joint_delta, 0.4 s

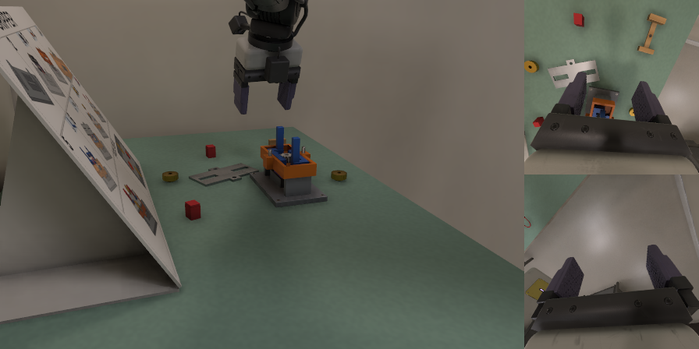R joints 111 11 -87 93 -66 88 22, 446 68 321, -4 14 -99, 88 -46 -10, 94. L joints 100 57 -110 88 -94 61 36, 619 395 118, 33 -1 -94, 4 -100 3, 68. Torso joints 257. Base. Camera -124 658 264, 89 -31 -33, -33 -94 1

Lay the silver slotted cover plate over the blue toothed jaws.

L499511512471524555745500 B500500500
